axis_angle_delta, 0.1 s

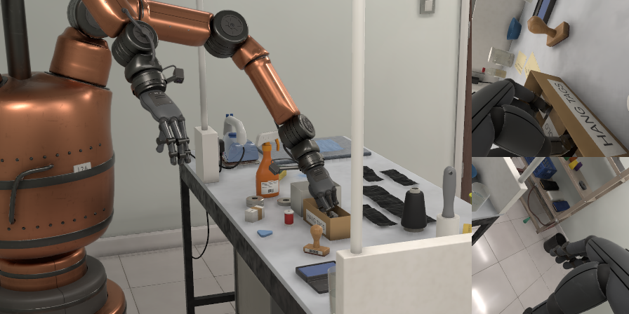R 539 100 302, 0 0 -100, 100 0 0, 81, tips 13 -10 103, 18 89 104, 3 90 105, -11 90 102. L 369 588 34, 7 24 -97, -96 27 0, 17, tips 12 -19 104, 12 -59 105, 5 -38 53, -8 -36 46. Camera 1776 -521 656, -82 50 -26, 53 85 -3

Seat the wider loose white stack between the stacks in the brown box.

right position: 0.0 0.0 0.0; rotation: 0.27 -0.19 0.94 0.1
left position: 0.0 -0.1 -0.8; gripper: 0.2; thumb: 0.1 -1.6 -0.4; index: 0.2 1.5 -0.4; middle: 0.0 0.0 0.0; ring: 0.0 0.0 0.0
